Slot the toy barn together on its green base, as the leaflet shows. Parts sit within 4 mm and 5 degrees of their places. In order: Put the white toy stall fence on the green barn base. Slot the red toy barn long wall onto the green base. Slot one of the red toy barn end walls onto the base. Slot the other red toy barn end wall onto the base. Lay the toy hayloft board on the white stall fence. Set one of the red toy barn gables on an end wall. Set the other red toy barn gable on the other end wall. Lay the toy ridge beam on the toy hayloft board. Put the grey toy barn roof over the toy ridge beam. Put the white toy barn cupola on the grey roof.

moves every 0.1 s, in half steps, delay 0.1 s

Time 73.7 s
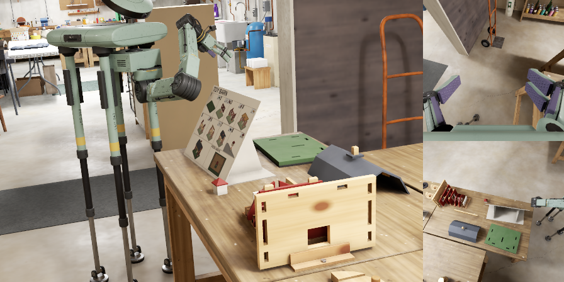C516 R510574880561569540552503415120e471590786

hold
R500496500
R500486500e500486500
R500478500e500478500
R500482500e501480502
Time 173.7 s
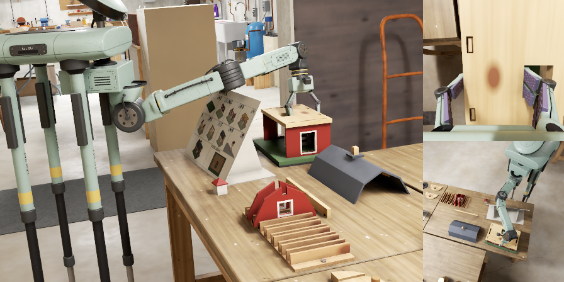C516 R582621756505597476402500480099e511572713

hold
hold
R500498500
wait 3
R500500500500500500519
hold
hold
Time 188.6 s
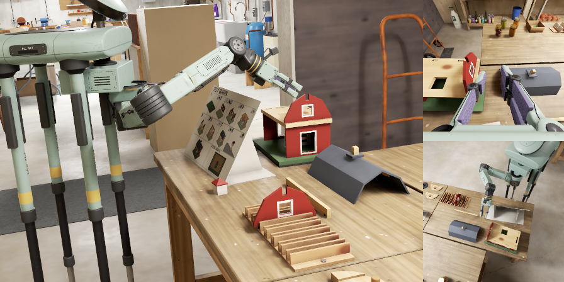C516 R562584696579559517521500402030e453575628

R473518390
R471520391
R472522393502500499500
R472526393
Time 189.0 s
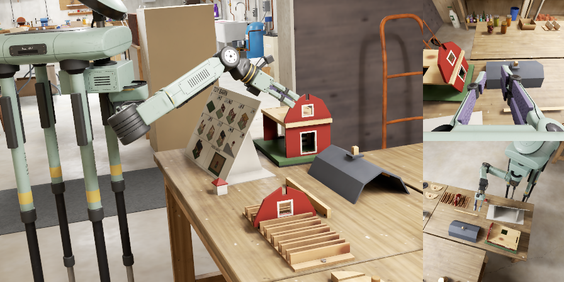C516 R555589670580558518522500403030e433590622

R472528393500498500500
R472530395
R472530395499500498500
R472530395499500498500
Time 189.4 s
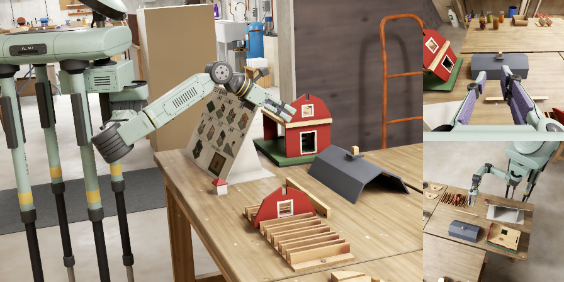C516 R550594651580557519523500403030e424599621

R472530393
R473530396500498500500
R470532394
R471530395
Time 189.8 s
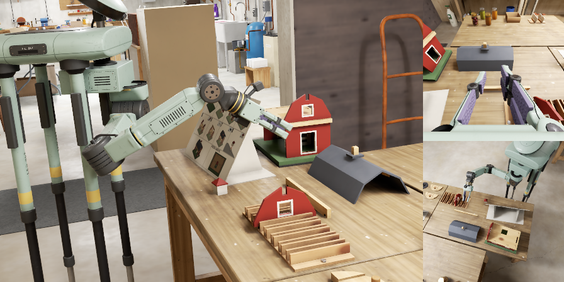C516 R543601625580556520525500403030e415610622

R472528395499500498500
R473530396
R473530396501500497500
R472530399
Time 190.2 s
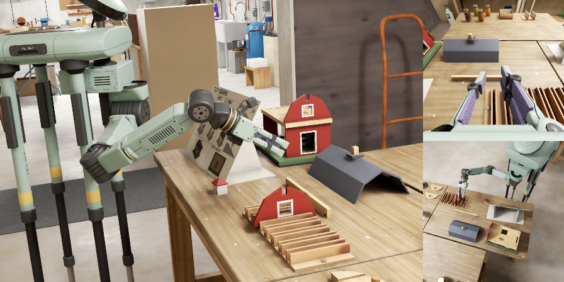C516 R536607603581555521525500403030e414615623

R474530398500500500500
R477528410
R481528426500500500500
R488530453
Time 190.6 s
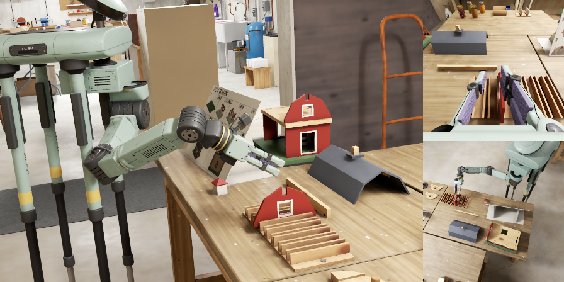C516 R531613585581555522526500403030e416615623

R494532474
R497522488
hold
hold
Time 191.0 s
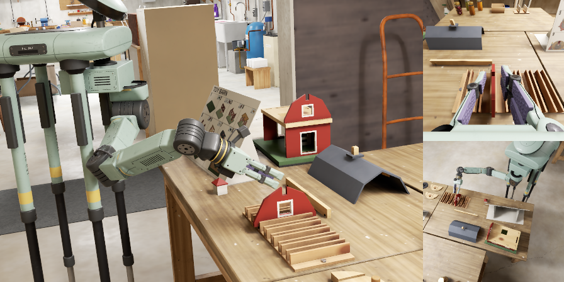C516 R530618580581554522526501403030e418616623

hold
R507514501
R515528505
R520540507
R522542506
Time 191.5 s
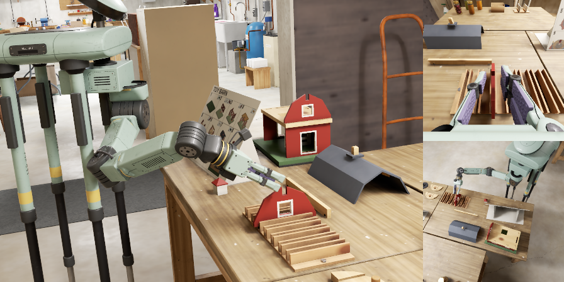C516 R532622581581555522526500403030e419619624

R524544505
R522542506
R517536506
R512528504
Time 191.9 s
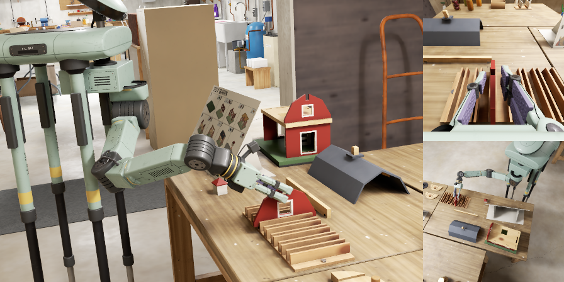C516 R536630582581555522526500403030e421622624

R507514501
R503504501
hold
R500500500500500500470
R500500500
